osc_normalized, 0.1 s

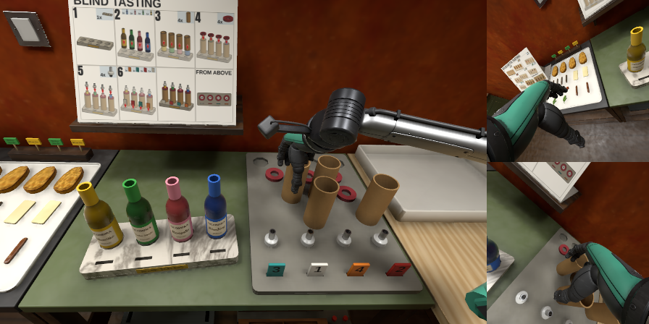R 461 -289 187, 0 2 -100, 97 -26 0, 74, tips 15 2 125, 24 91 126, 7 92 125, -10 40 66, -21 39 59. L 431 369 241, 0 0 -100, -100 0 0, 96, tips 15 12 123, 21 -106 124, 4 -106 125, -13 -107 122, -28 -104 102. Base. Head -22 33. Camera 126 -33 537, 72 -31 -62, -37 -93 4

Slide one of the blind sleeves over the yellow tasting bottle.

[-0.031, -0.095, 0.056, 0.001, 0.001, 0.028, -0.56, 0.000, 0.000, 0.000, 0.000, 0.000, 0.000, 0.000, 0.000, 0.000, 0.000, 0.000, 0.000, 0.000, 0.000, 0.000, 0.000, 0.000, 0.000, 0.000, 0.000, 0.000, -1.00, 0.000, 0.000, 0.000, 0.000, 0.000, 0.000, 0.000, 0.000, 0.000, 0.000, 0.000, 0.000, 0.000, 0.000, 0.000, 0.000, 0.000, 0.000, 0.000, 0.000]
